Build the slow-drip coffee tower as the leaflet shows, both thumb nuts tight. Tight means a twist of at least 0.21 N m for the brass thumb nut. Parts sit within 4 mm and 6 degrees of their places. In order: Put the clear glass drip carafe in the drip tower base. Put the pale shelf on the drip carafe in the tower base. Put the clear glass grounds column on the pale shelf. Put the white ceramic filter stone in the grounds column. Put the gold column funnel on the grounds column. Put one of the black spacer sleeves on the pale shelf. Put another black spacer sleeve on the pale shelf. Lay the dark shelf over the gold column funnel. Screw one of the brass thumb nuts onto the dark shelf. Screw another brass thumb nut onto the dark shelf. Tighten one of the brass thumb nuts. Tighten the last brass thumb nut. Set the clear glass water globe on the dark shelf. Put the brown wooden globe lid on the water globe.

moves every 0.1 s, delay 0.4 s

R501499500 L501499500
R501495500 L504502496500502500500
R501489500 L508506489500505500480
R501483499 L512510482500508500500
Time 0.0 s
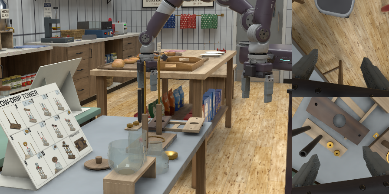C510 R501585768501600500555499416094e545475760 L595575650499600500555500416094e618452656

R502479499 L516513476500510500500
R502480499 L515512477500510501500
R501485500 L512509482500508501500
R501491500 L508505490499505500500
L504502496
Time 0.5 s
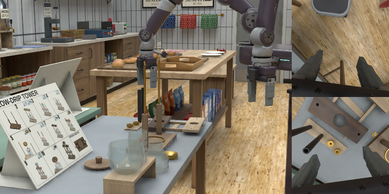C510 R501579768501600500555499416094e547470760 L599579643500600500546500411074e618455650

hold
hold
hold
R502498500
hold
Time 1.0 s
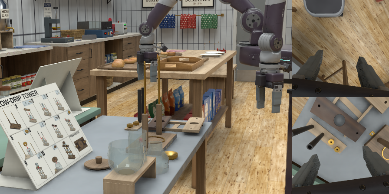C510 R500575768501600500555499416094e548468760 L602582638499600499538500408074e618457645

L502499499
hold
L502499500
L502499500
hold
B501500499
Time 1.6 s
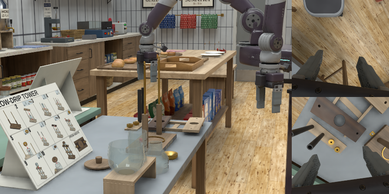C510 R501575768501600500555499416094e548468760 L603582638499600499538500408074e618457645

B506501494
B515503484
B526505473
B536506463
B545507455
B552508448
B557508441
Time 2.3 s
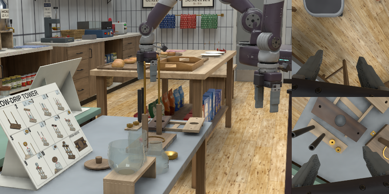C510 R500575770501600499552499415094e546468760 L598581637499600499535500406074e610457643

B561508436
B564509435
B564509435
B562508436
B559508440
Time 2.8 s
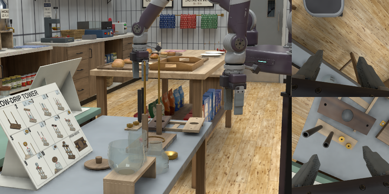C510 R491575780501600500535499406094e534468763 L562582631499600500517500401074e574457635

B554508445
B546507452
B538506461
B529505471
B519504480
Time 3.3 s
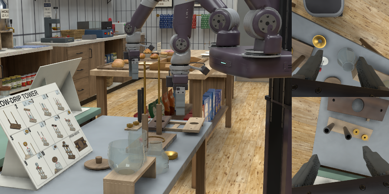C510 R483575796501600499512499401094e522468769 L518582634499600500494500400074e532457635

B508502491
hold
hold
hold
hold
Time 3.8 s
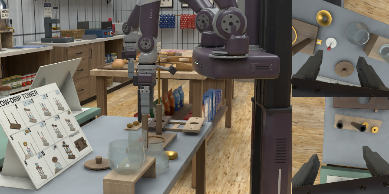C510 R481575804501600499501499400094e518468772 L496582640499600500482500402074e514457638

hold
hold
hold
hold
L504503494500498500500
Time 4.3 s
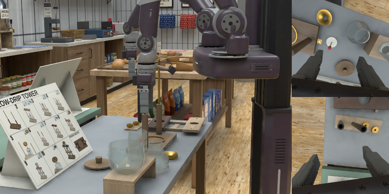C510 R482575804501600499501499400094e518468772 L497582639499600500482500402074e514457638

L506507487500496500500
L509511480500493500500
L512514475500491500500
L514520472500489500500
Re500501500 L513524473500488500500e485523474
